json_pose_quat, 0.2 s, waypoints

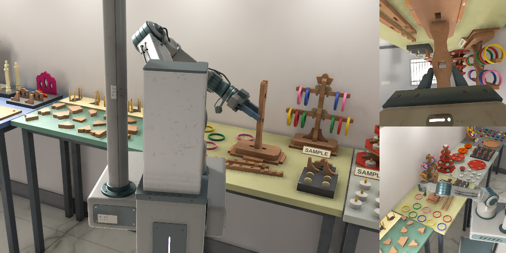R 516 -257 169, -29 -84 -46, 94 -33 0, 47. Base. Camera -1018 -86 692, 93 6 -36, 8 -100 4
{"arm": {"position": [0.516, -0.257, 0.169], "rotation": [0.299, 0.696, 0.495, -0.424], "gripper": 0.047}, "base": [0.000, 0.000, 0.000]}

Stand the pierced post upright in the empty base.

{"arm": {"position": [0.515, -0.257, 0.151], "rotation": [0.294, 0.700, 0.499, -0.417], "gripper": 0.037}, "base": [0.000, 0.000, -0.001]}
